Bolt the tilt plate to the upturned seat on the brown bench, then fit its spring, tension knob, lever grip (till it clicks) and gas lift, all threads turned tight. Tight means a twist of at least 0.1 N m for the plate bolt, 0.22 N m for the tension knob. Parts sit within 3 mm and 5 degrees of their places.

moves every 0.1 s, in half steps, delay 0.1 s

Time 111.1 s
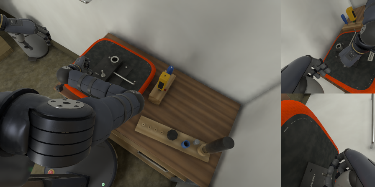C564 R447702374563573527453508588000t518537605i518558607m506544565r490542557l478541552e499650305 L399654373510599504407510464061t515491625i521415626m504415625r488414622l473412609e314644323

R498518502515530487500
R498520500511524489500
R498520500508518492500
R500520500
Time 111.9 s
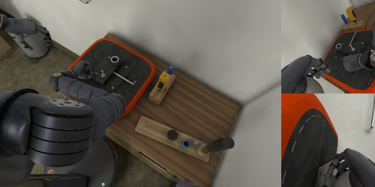C564 R447709373577562517478500598000t518537605i518558607m506544565r490542557l478541552e484655305 L399654373510599504407510464061t515491625i521415626m504415625r488414622l473412609e314644323

hold
hold
R500502498
R498504498
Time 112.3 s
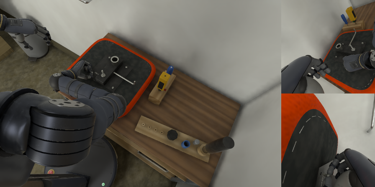C564 R447709373577562518478500598000t518537605i518558607m506544565r490542557l478541552e484655304 L399654373510599504407510464061t515491625i521415626m504415625r488414622l473412609e314644323

hold
R498502498
hold
R500504500
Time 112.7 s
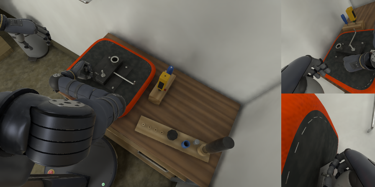C564 R446709373577562518478500597000t518537605i518558607m506544565r490542557l478541552e483655304 L399654373510599504407510464061t515491625i521415626m504415625r488414622l473412609e314644323

hold
hold
hold
hold
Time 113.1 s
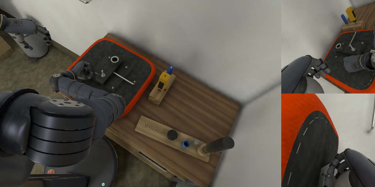C564 R446710373577562518478500597000t518537605i518558607m506544565r490542557l478541552e483656304 L399654373510599504407510464061t515491625i521415626m504415625r488414622l473412609e314644323

R500500498
hold
hold
R500500500
